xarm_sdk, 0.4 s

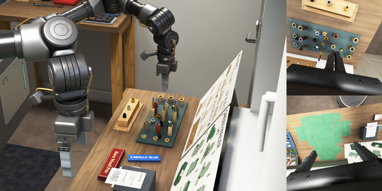R 458 -425 383, 0 0 -100, 0 100 0, 110. L 587 369 138, 1 0 -100, 12 99 0, 5. Base. Camera 726 -1231 1022, -12 86 -50, 99 14 1
right.set_servo_cartesian([457.7, -425.0, 382.9, -179.9, 0.1, 180.0])
right.set_gripper_position(850)
left.set_servo_cartesian([587.3, 368.7, 138.1, 179.9, 0.6, 173.0])
left.set_gripper_position(36)
base.move(0.0, 0.0, 0.0)

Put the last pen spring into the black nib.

right.set_servo_cartesian([457.9, -424.9, 382.9, -179.9, 0.1, 180.0])
left.set_servo_cartesian([501.9, 315.6, 142.5, 180.2, 0.2, 173.0])
left.set_gripper_position(0)
base.move(-0.1, 0.0, 0.0)
